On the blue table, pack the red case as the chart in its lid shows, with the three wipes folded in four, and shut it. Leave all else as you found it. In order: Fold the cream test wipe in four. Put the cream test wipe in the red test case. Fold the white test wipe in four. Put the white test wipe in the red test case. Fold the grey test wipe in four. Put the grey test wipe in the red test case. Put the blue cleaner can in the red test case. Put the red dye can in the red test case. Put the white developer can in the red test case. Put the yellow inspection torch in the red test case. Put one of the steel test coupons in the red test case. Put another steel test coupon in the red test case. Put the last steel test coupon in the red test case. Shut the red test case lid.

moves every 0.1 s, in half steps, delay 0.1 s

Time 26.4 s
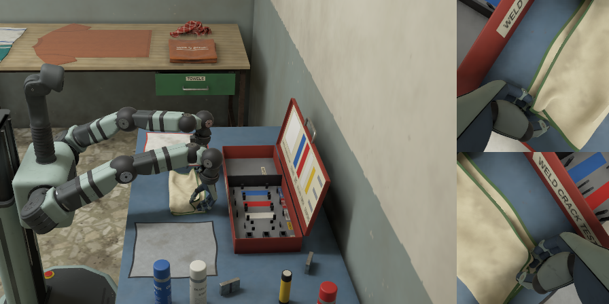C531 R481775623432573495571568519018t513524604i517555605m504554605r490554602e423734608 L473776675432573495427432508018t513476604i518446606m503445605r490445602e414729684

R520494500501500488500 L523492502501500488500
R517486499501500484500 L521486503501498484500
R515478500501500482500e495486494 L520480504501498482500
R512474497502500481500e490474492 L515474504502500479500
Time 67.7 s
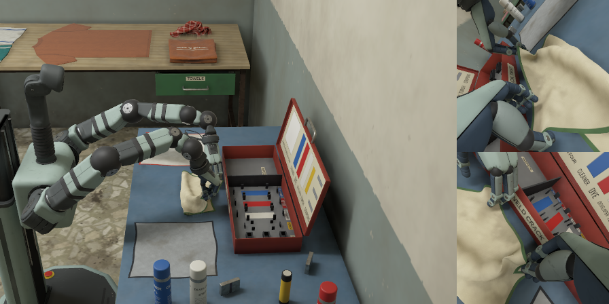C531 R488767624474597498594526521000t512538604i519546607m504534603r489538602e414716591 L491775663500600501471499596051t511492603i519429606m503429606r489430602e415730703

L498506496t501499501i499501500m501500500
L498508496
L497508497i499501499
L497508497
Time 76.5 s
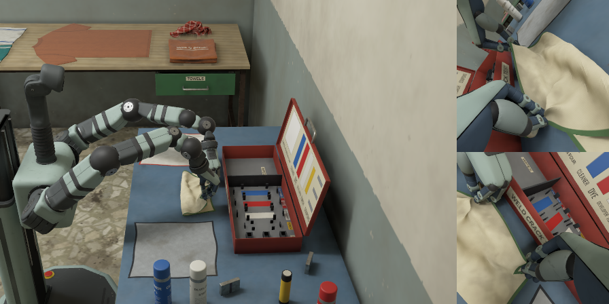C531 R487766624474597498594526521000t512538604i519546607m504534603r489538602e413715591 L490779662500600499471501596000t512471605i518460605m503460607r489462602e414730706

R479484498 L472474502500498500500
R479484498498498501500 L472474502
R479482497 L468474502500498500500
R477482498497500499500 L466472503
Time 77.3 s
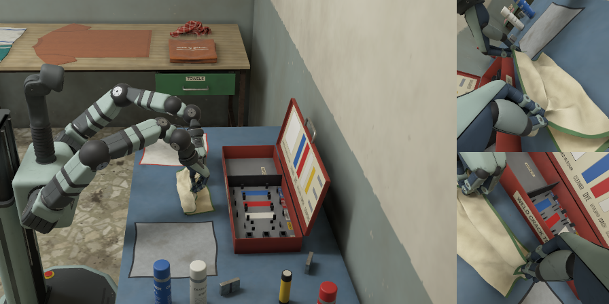C531 R478758623475597495594526521000t512538604i519546607m504534603r489538602e406709588 L477768663500600499468501595000t512471605i518460605m503460607r489462602e404719715

R471476500 L460466503500496500500
R470478501 L460466505500494500500
R469482504 L460474505
R468488502 L460482503501496502500
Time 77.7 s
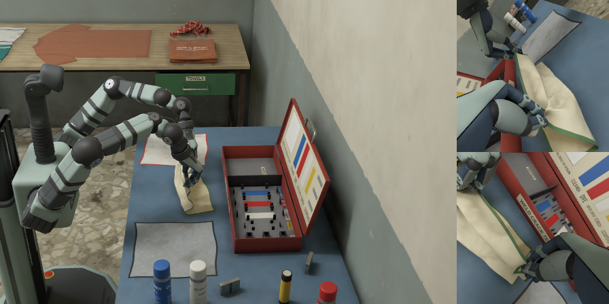C531 R472754623475597495594526521000t512538604i519546607m504534603r489538602e402705586 L469760664500600499464501593000t512471605i518460605m503459607r489462602e397714720

R467492500 L460490503501496502500
R467496500 L460496503500496500500
R467500500 L461500502
R465500501 L461500502500498500500
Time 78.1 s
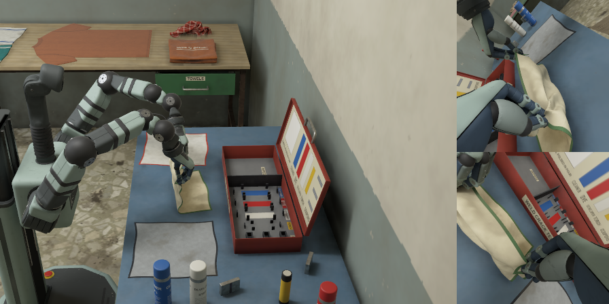C531 R465752623475597495594526521000t512538604i519546607m504534603r489538602e398703582 L460758665500600500461500592000t512471605i518460605m503459607r489462602e391711725

R464502499 L463500502500496500500e484502523
R466502498 L465500501e486504522
R469502499 L467502500
R471504500 L471502500
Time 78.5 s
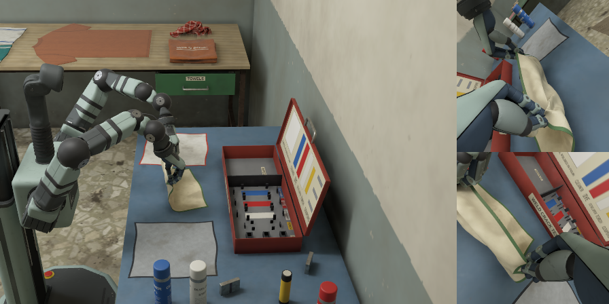C531 R458752623475597495594526521000t512538604i519546607m504534603r489538602e395701577 L452758665500600499459501591000t512471605i518460605m503459607r489462602e386711730

R482502499 L483502501502498499500
hold
hold
hold
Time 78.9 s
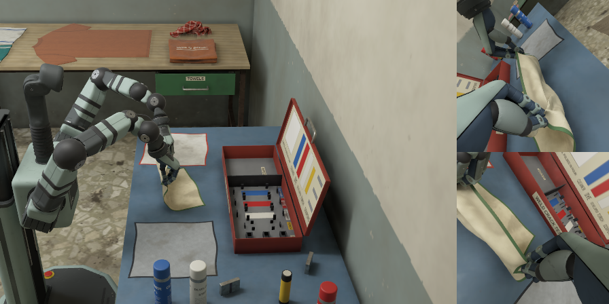C531 R454753624475597495594526521000t512538604i519546607m504534603r489538602e393701575 L448759665501600500458500591000t512471605i518460605m503459607r489462602e384711732

hold
L497498499
L497498497
hold
hold
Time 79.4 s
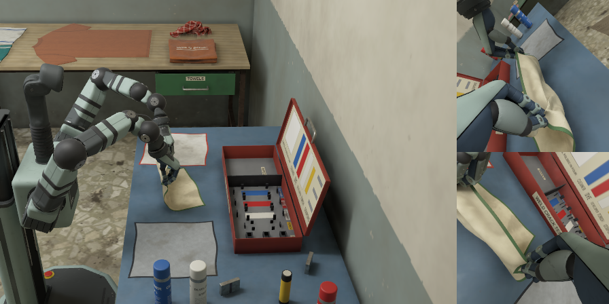C531 R454753624475597495594526521000t512538604i519546607m504534603r489538602e393701575 L448759665500600500458500591000t512471605i518460605m503459607r489462602e384711732

L497498499
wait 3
R503506501501496497500 L498504501500498500500
R506514504501492497500 L498510501500494500500
R509518505501492497500 L500512500500492500500
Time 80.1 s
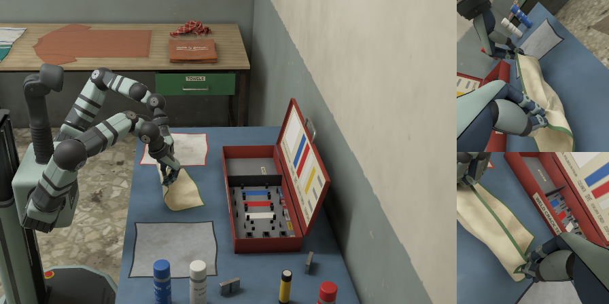C531 R455754624476597495594525523000t512538604i519546607m504534603r489538602e393701575 L448759665500600500457500591000t512471605i518460605m503459607r489462602e384711732

R509518505500492496500 L498512501500492500500
R511520504502490495500 L499514503498492501500
R513520505502490495500 L499516503500492500500
R514522507502490495500 L499516503500492500500
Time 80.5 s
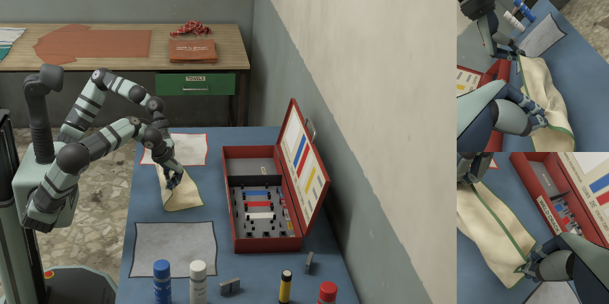C531 R458759625479598494593522530000t512538604i519546607m504534603r489538602e396703573 L448763666500600499452500588000t512471605i518460605m503459607r489462602e384712733

R516522506502488495500 L497516503500490500500
R517520508502488495500 L497518503500490500500
R519520507502488495500 L499516503500490500500
R519520509502490495500 L500516504500490500500
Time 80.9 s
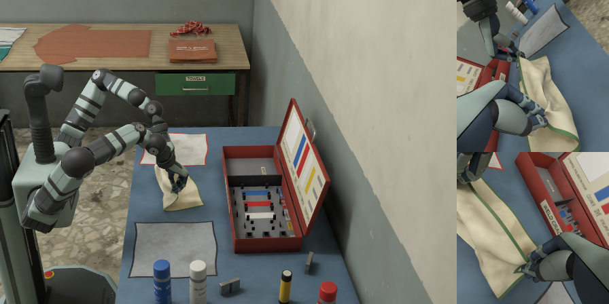C531 R462764627483598493591518538000t512538604i519546607m504534603r489538602e399706572 L448767667500600500446500584000t512471605i518460605m503459607r489462602e384713735

R521520508502492495500e524518500 L503516505500492500500
R521518508503494497500 L505516506
R521518508503496497500 L510514507500496500500
R521516508502496495500 L514514507500494500500
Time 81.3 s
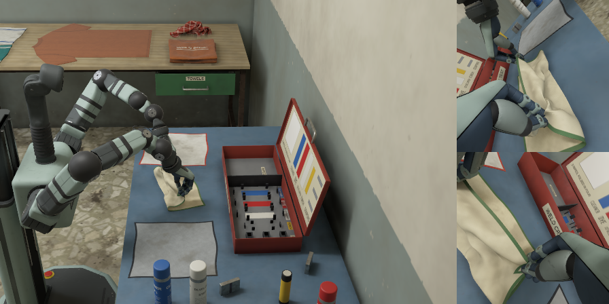C531 R467768629486599494589515544000t512538604i519546607m504534603r489538602e404709572 L450771668499600500442500581000t512471605i518460605m503459607r489462602e384714736

R522514510502496495500 L514514507
R522514510502496495500 L516512506499496498500
R521514508503496497500 L517510508
R519510507503496497500 L517510508502496499500
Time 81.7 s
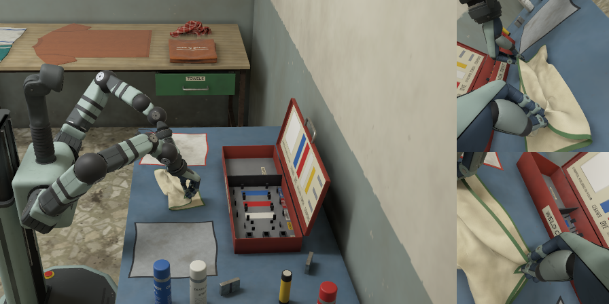C531 R473772631490599494588511547000t512538604i519546607m504534603r489538602e407711573 L454774669500600499439501579000t512471605i518460605m503459607r489462602e386715735

R519508507 L516510506502496499500
R518506505501498497500 L516508506500496500500
R513506505501498497500 L513506505
R506504504501498497500 L506502504
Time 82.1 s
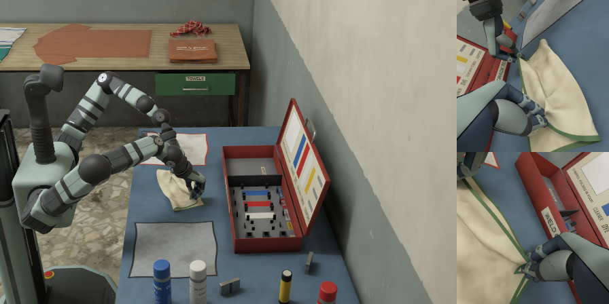C531 R477774633492600495587509549000t512538604i519546607m504534603r489538602e410713575 L458776671500600500437500577000t512471605i518460605m503459607r489462602e388716735

L500500500
R497498499
hold
hold
hold
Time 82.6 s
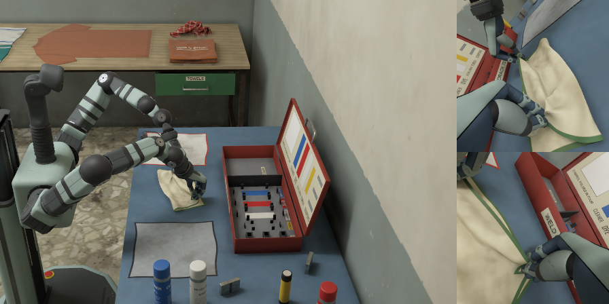C531 R478774633493600495587509549000t512538604i519546607m504534603r489538602e410714575 L458776671500600500437500577000t512471605i518460605m503459607r489462602e389716734

hold
R500502500503500497500 L501500502
R503504501504500494500 L503504503
R505506502504500494500 L503506503
R504506505504500494500 L504506505
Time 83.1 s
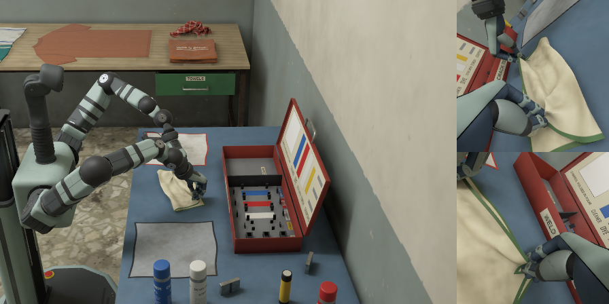C531 R479775633495600497587505550000t512538604i519546607m504534603r489538602e410714574 L459777672500600500437500577000t512471605i518460605m503459607r489462602e389717734

R503506503504502494500 L504506505
R504504500504502494500 L504504505502498499500
R503502501503500497500
L500500500500500500500
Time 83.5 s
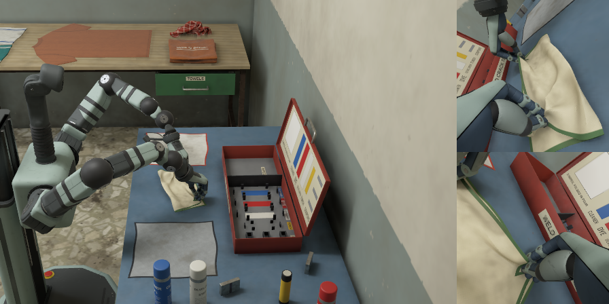C531 R480776634500600500587500549000t512538604i519546607m504534603r489538602e411715573 L460778673500600500436500577000t512471605i518460605m503459607r489462602e390717734

L497500499
hold
Rt506533478m501494496r500501500 Lt505462479m501513492
Rt503520489i498487494m500505501r499509502 Lt503473488i498511494m500504496r499492501
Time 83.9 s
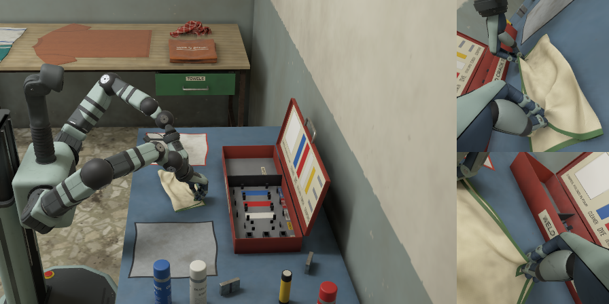C531 R480776634500600500587500549000t512538604i519546607m504534603r489538602e411715573 L460779673500600500436500577000t512471605i518460605m503459607r489462602e390717734

Rt501490501i499511501m498526505r497526503 Lt501500498i500489501m499482501r499480502
R497500499t500467501i499527500m499538504r500536500 Lt500518500i500473501m500472501r499473501
Rt501464502i499530498m499538503r500526499 Lt500523499i500469500m501476499
Rt500468499m501522498r502512498 Lt500522500i499478499m501487498r502489498
